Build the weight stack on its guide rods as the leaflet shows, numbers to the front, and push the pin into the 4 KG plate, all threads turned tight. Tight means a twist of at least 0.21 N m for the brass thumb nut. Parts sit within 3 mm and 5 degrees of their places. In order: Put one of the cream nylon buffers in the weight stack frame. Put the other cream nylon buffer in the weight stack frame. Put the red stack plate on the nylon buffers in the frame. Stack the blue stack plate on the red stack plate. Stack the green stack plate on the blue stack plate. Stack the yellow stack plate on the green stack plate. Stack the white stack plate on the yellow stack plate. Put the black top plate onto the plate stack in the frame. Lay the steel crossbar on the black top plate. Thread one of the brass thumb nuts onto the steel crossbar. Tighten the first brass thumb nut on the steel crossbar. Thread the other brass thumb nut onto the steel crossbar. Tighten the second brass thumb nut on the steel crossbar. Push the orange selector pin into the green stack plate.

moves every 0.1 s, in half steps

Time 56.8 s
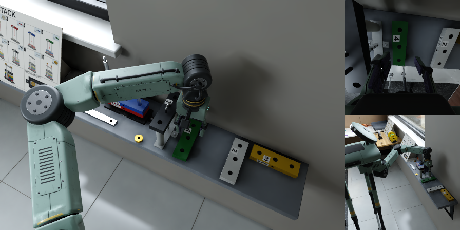C555 R523674358503600498593496463060e434625341

R488540512502508499500
R492518507
R497506502
hold
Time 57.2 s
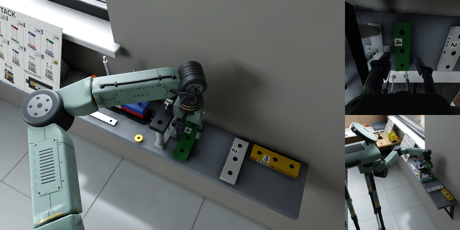C555 R522679360504600499591496460060e432628341

hold
hold
R500520500
R501540497499498498500e496512500
R499548498e497520502
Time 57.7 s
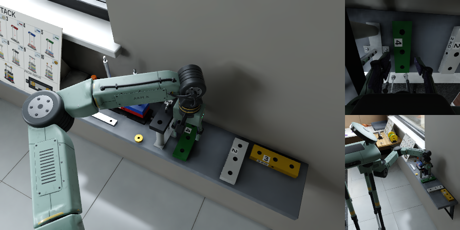C555 R522683360504600499592496460060e431630341

R500544500e497520502
R502540499
R500536500
R499522498
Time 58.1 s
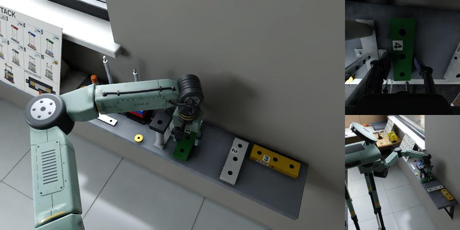C555 R522692360504600498592495461060e431634341

hold
hold
hold
R501500502498500501479
hold
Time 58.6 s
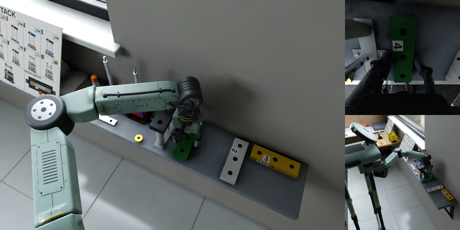C555 R522693360504600498592495461059e431635342

R500500500500500500500
hold
hold
hold
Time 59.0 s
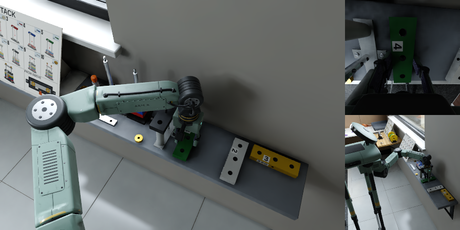C555 R522693360504600498592495461050e431635342

hold
hold
R500472500
R502442499
